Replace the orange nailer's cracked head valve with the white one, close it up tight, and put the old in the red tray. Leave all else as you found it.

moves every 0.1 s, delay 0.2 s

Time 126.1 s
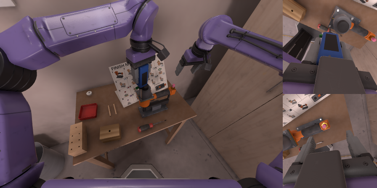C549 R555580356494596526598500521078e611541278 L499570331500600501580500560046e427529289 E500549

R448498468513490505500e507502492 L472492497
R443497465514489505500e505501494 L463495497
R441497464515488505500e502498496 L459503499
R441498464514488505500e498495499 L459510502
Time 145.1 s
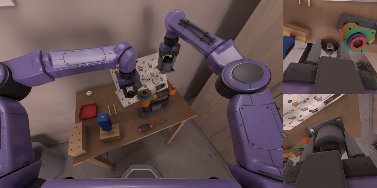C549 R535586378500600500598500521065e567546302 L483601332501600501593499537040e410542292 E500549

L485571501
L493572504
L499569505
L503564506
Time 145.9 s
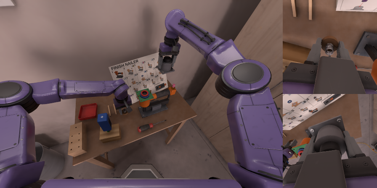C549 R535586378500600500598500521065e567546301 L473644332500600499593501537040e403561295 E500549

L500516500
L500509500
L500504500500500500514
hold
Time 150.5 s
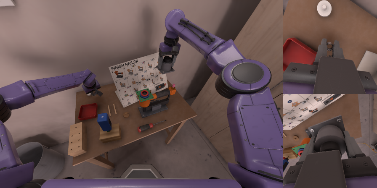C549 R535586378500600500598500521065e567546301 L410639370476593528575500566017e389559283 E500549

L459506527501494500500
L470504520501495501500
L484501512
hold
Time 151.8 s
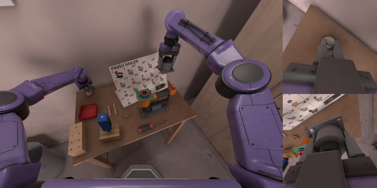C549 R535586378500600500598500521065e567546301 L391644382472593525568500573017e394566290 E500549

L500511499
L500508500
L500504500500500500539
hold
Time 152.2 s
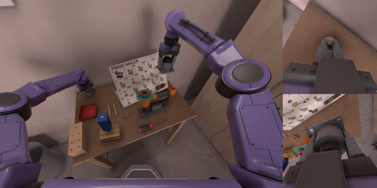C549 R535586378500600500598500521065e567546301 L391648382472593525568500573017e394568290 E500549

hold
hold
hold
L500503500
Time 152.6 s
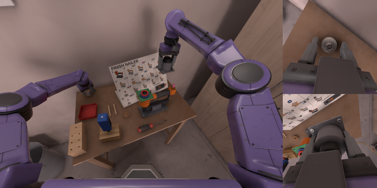C549 R535586378500600500598500521065e567546301 L391649382472593525568500573056e394569290 E500549

L499506500
L499509501
L499509501
hold
L500503500
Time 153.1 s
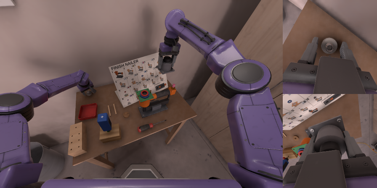C549 R535586378500600500598500521065e567546301 L391651382472593525568500573056e395570291 E500549

hold
hold
L500500500500500500460
L500500500500500500460
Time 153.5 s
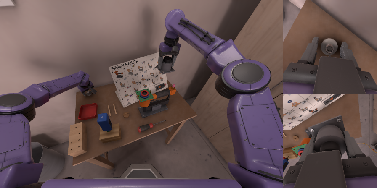C549 R535586378500600500598500521065e567546301 L391652383472593525568500573056e395571291 E500549

L500500500500500500460
L500499499500500500490
L501494499500500500490
L501484499500500500490
L509472496500501500500
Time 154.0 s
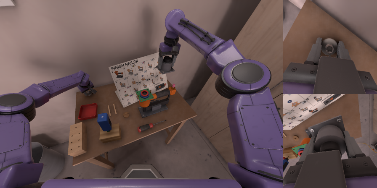C549 R535586378500600500598500521065e567546301 L391652383472593525568500573040e395571291 E500549

L521461490500503500500e489479488
L535455483500505500500
L544453477500506500500
L550455474500506500500
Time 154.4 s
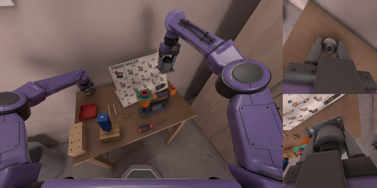C549 R535586378500600500598500521065e567546301 L393645381473593526569500572040e394566289 E500549

L553457473499507500500
L554459473499507500500
L555460473499507500500
L557462472499507500500
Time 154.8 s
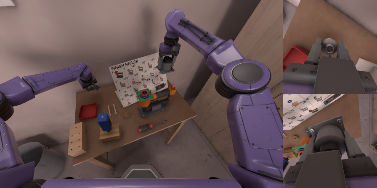C549 R535586378500600500598500521065e567546301 L408630374474592528574500567040e390557284 E500549

L558463472499506500500
L559465472499507500500
L560466473500507500500
L561468474500507499500
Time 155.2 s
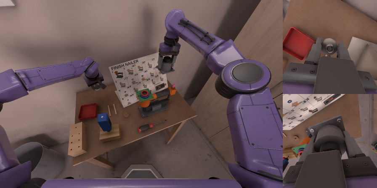C549 R535586378500600500598500521065e567546301 L426618366477593530579500561040e392549282 E500549

L562469474500507499500e521482507
L564472475499507499500e525484509
L564474475499507500500e529484511
L566477476500507500500
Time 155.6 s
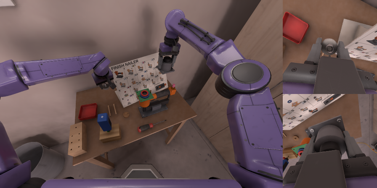C549 R535586378500600500598500521065e567546301 L446607357479593532584500555040e397542283 E500549

L567479477500507500500
L568483479500507500500
L569487481500507500500
L569492484500507499500
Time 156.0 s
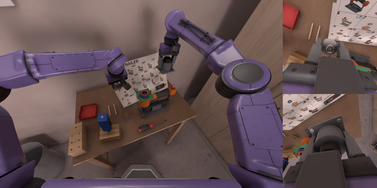C549 R535586378500600500598500521065e567546301 L468599350482593533588500548040e407537287 E500549

L568497487500506499500
L560501490500506499500
L548503494
L532503496500503499500
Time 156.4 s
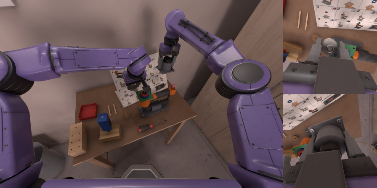C549 R535586378500600500598500521065e567546301 L490596345484593534591500541040e423534292 E500549

hold
hold
hold
hold
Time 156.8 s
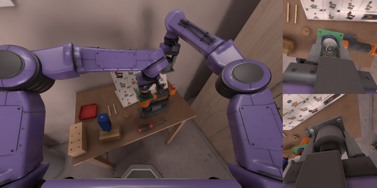C549 R535586378500600500598500521065e567546301 L503597343486593534593500538040e433535294 E500549

hold
L500505500
L500510500
L500513500
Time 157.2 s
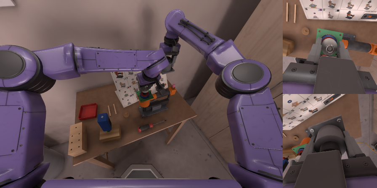C549 R535586378500600500598500521065e567546301 L503597343486593534593500538040e433535294 E500549

L500513500
L500511500
L500510499
hold
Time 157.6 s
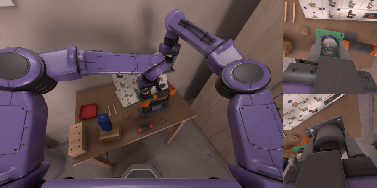C549 R535586378500600500598500521065e567546301 L503601343486593534593500538040e433536295 E500549

hold
hold
L500500500
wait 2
L500500500500501500518
hold
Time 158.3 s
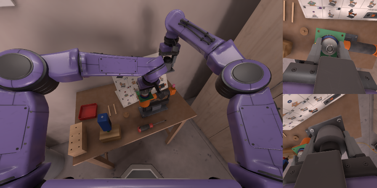C549 R535586378500600500598500521065e567546301 L503603343486593534593500538040e433537296 E500549

hold
hold
L500494499
L500485499
L498474498500498500500
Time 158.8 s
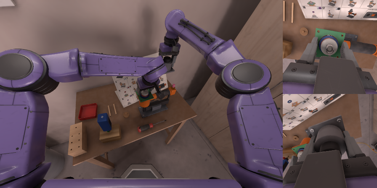C549 R535586378500600500598500521065e567546301 L503603343487593535593500537058e433537296 E500549

L494466495500495499500
L488466490499490498500
L482473485498485496500
L477483481497481495500
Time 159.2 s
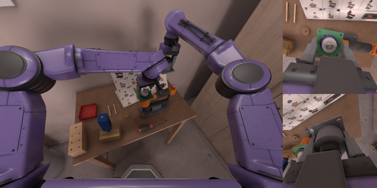C549 R535586378500600500598500521065e567546301 L503596343486593534592499539058e433534294 E500549

L475490478496478494500
R495499498 L473495476496477495500
R487499495 L473497475496477495500
R473499489 L473499475497477495500
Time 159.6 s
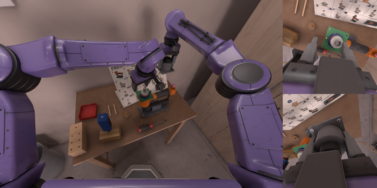C549 R535586378500600500598500521065e567546301 L497589337485594529583496555058e427531290 E500549

R459499483 L473500475497477494500
R447499478e486493497 L472502475496477494510
R440499475e481494497 L472503474496477494500
R442499469e486491496 L473504474496477494508
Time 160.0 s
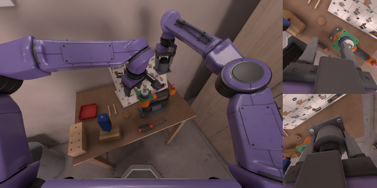C549 R528586375500600500598500521065e565544301 L488588329485596522566493575058e418531287 E500549

R448499460e496485492 L474504474496477494500
R462499449e513479488 L474504474496477494500
R477499439e527475484 L475505474496478495500
R490504440e533478484 L475505474496478495500
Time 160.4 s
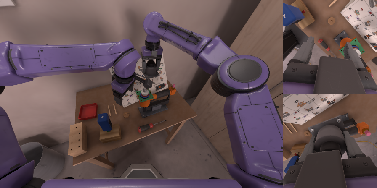C549 R510586365500600500598500521065e561541299 L479590321487598514543493590076e408533284 E500549

R497512448e531485487 L476506475497478495500e468517486
R501523464e523496494 L475506475497477494500
R501530480e515505501 L475507476496477494500
R500532492 L475507477496477494500
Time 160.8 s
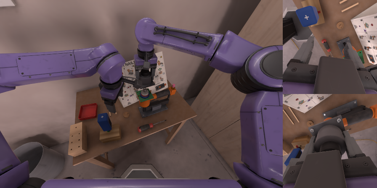C549 R504587347500600501598500521065e570534295 L471591313491599508519494598076e397537280 E500549

R500530498 L477507477496479495500
R501522500 L480506479497482496500
R501512500 L485504483497486497500
L490503489498490498500
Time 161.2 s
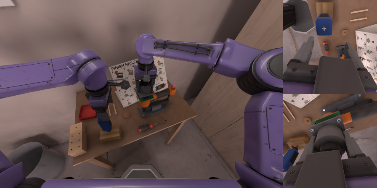C549 R504597342500600500598500521065e574536295 L463594304497600502493497600076e386544273 E500549

hold
hold
hold
hold
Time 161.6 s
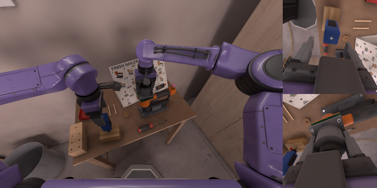C549 R504600342500600500598500521065e574537296 L459595300500600500479500598076e381547268 E500549

R500501499 L498507500500501500500
R500503499 L495517501500502500500
R500504500 L494532501500503500500
R500505500 L494542502
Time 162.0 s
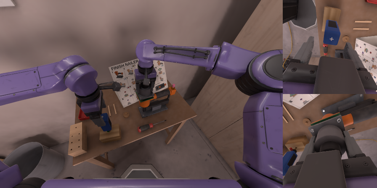C549 R504601342500600500598500521065e574537296 L458596300500600500479500598076e381548268 E500549

R500505500 L496546501
R501505500 L497544500
L499536499
L500527499
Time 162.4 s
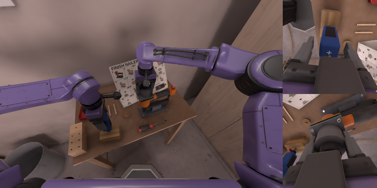C549 R504602342500600500598500521065e574538296 L457609301500600499481501598076e380552268 E500549

L500516499
hold
L500502500
hold
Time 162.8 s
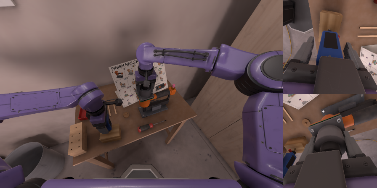C549 R504603342500600500598500521065e574538297 L456618300500600499482501598076e379556269 E500549

hold
R500501500
R500503500
R500505499
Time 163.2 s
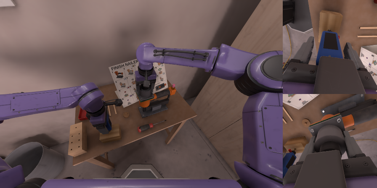C549 R504603342500600500598500521065e574538297 L456618300500600500481500598076e379556269 E500549

R500505499
hold
hold
hold
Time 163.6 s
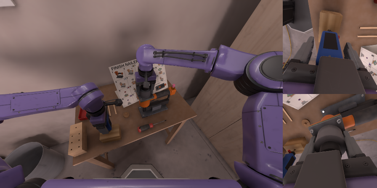C549 R504605342500600500598500521065e574538297 L456618300500600500481500598076e379556269 E500549

R500501500500500500519 L500500500500500500460
L500500500500500500460
L500500500500500500460
L500500500501501500460
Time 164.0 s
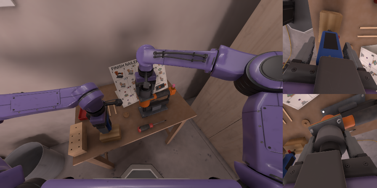C549 R504605342500600500598500521083e574538297 L456618300500600500481500598056e379556270 E500549

L500500501501501500490
L500500501501500500490
R500495500 L500494501500500500490
R500487500e500498498 L500484501
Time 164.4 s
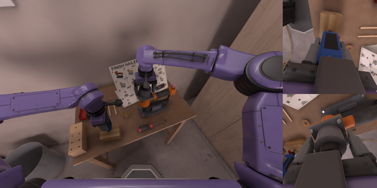C549 R504605342500600500598500521084e574539297 L456618300500600500482500598046e379556270 E500549

R500473500e499492495 L500469501501500500500
R500459500e497487492 L501454500
R509451502501500500500e503483489 L503446501501502500500
R523453505503500501500e515484486 L506446502501505500500
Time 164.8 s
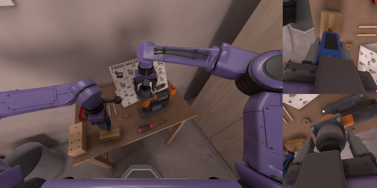C549 R504600342500600500598500521084e574537296 L456612300500600499482501598046e379555269 E500549

R541463511506500501500e531490484 L513452506500510500500
R554476515508500501500e542496483 L521459510500516500500
R562486517508500501500e548503482 L528465514500522500500
R564492517509500502500e549507482 L531469516500525500500
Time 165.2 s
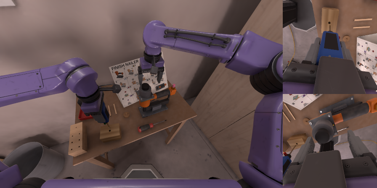C549 R512585344499600504598500521084e579533292 L459596302500600500488500599046e381548268 E500549

R564495516509500502500e548511480 L532471516500526500500
R564495516509500501500e546514479 L531471516500525500500
R562494515508501501500e542515479 L532471516501525500500
R560494515508501501500e537516480 L532471516501525500500
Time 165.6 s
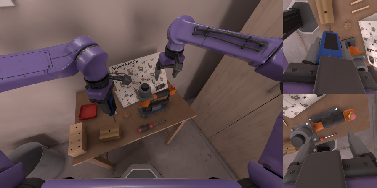C549 R532583350496599515598500521084e594534286 L468586307500600500516501599046e390540274 E500549

R552495513507501501500e530514482 L532472516500526500500
R540496510506500501500e522511486 L532473516500526500500
R526497506e514507491 L532473517500526499500
L532474517500525499500
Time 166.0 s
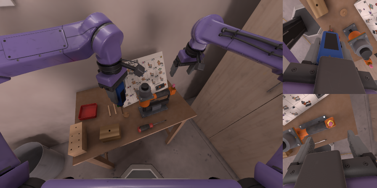C549 R551581355495597523598500520084e607539280 L478576312499600500544500590046e400534280 E500549

L532476518500525499500
L531480520501525500500
L529485522501522500500
L526492524501516500500
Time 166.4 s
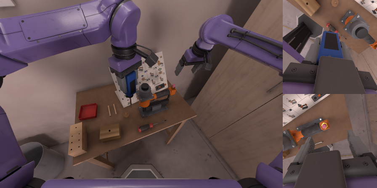C549 R556580356494597525598500521084e611541278 L489568318500600499568501574046e413529283 E500549

L521498525500509500500
L516503526
L510504521
L505503513
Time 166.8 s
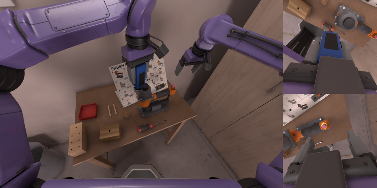C549 R556580356495597525598500520084e611541278 L497566326499600499580501560046e424527286 E500549

hold
R500499499
hold
hold
